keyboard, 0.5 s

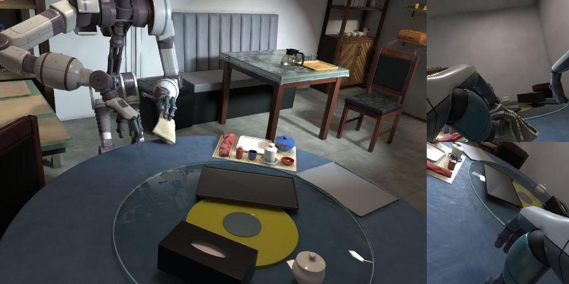R -295 683 1416, 4 100 -2, 86 -5 -51, 58, tips 21 19 154, 30 97 155, 5 97 155. L -169 680 1648, 6 55 -83, -50 74 45, 8, tips 22 -45 152, 29 -73 153, 6 -73 153. Base. Camera 794, 4 43 90, 100 -9 0

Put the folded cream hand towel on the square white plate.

L> d11 r21 s9 i1 j1 x8
